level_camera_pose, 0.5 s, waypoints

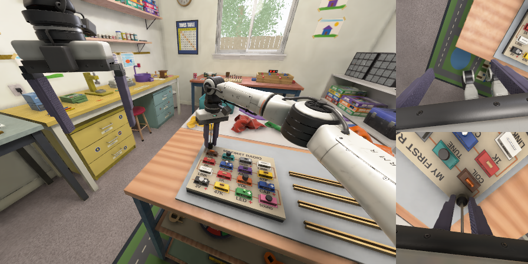R 57 369 492, 0 100 0, -94 0 -33, 29. L -236 153 284, 0 100 0, 97 0 22, 128. Base. Camera 430, 0 53 85, 100 0 0
R514592373500600500406500467029 L441538321500600500597500522128 B500500500

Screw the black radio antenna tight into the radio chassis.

R514592373500600500412500453019
